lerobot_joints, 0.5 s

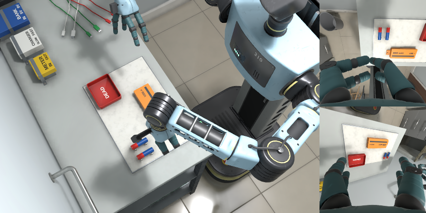R joints 41 84 -13 116 117 -92 -62, 398 -289 257, 17 48 -86, -18 87 45, 112, tips 19 -66 131, 19 66 131, -19 66 131, -19 -66 131. L joints 110 22 -92 81 -73 98 -31, 497 69 233, 0 0 -100, 0 -100 0, 0, tips 1 -1 132, 19 -13 106, -19 -12 106, -19 12 105. Torso joints 646. Base. Camera 683 388 1340, -20 -34 -92, -85 52 -1
{"right_j1.pos": 40.9, "right_j2.pos": 83.9, "right_j3.pos": -12.9, "right_j4.pos": 116.3, "right_j5.pos": 117.3, "right_j6.pos": -92.5, "right_j7.pos": -62.1, "right_grip.pos": 100, "right_thumb_x.pos": 18.6, "right_thumb_y.pos": -65.9, "right_thumb_z.pos": 131.2, "right_index_x.pos": 18.6, "right_index_y.pos": 65.7, "right_index_z.pos": 131.2, "right_middle_x.pos": -18.6, "right_middle_y.pos": 65.7, "right_middle_z.pos": 131.2, "right_ring_x.pos": -18.6, "right_ring_y.pos": -65.7, "right_ring_z.pos": 131.2, "left_j1.pos": 109.9, "left_j2.pos": 22.5, "left_j3.pos": -92.2, "left_j4.pos": 80.9, "left_j5.pos": -72.7, "left_j6.pos": 98.2, "left_j7.pos": -30.7, "left_grip.pos": 0, "left_thumb_x.pos": 1.1, "left_thumb_y.pos": -0.6, "left_thumb_z.pos": 132.3, "left_index_x.pos": 18.6, "left_index_y.pos": -13.0, "left_index_z.pos": 105.8, "left_middle_x.pos": -18.6, "left_middle_y.pos": -12.3, "left_middle_z.pos": 105.6, "left_ring_x.pos": -18.6, "left_ring_y.pos": 12.4, "left_ring_z.pos": 105.2, "t1.pos": 646.2, "forward.pos": 0.0, "left.pos": 0.0, "turn_left.pos": 0.0}

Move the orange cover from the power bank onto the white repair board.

{"right_j1.pos": 73.6, "right_j2.pos": 55.3, "right_j3.pos": -52.6, "right_j4.pos": 112.0, "right_j5.pos": 108.2, "right_j6.pos": -93.2, "right_j7.pos": -84.2, "right_grip.pos": 100, "right_thumb_x.pos": 18.6, "right_thumb_y.pos": -65.8, "right_thumb_z.pos": 131.2, "right_index_x.pos": 18.6, "right_index_y.pos": 65.7, "right_index_z.pos": 131.2, "right_middle_x.pos": -18.6, "right_middle_y.pos": 65.7, "right_middle_z.pos": 131.2, "right_ring_x.pos": -18.6, "right_ring_y.pos": -65.7, "right_ring_z.pos": 131.2, "left_j1.pos": 109.7, "left_j2.pos": 22.7, "left_j3.pos": -92.3, "left_j4.pos": 81.5, "left_j5.pos": -72.8, "left_j6.pos": 97.9, "left_j7.pos": -30.4, "left_grip.pos": 0, "left_thumb_x.pos": 1.0, "left_thumb_y.pos": -0.6, "left_thumb_z.pos": 132.2, "left_index_x.pos": 18.6, "left_index_y.pos": -13.1, "left_index_z.pos": 105.8, "left_middle_x.pos": -18.6, "left_middle_y.pos": -12.4, "left_middle_z.pos": 105.5, "left_ring_x.pos": -18.6, "left_ring_y.pos": 12.6, "left_ring_z.pos": 105.5, "t1.pos": 649.0, "forward.pos": 0.0, "left.pos": 0.0, "turn_left.pos": 0.0}
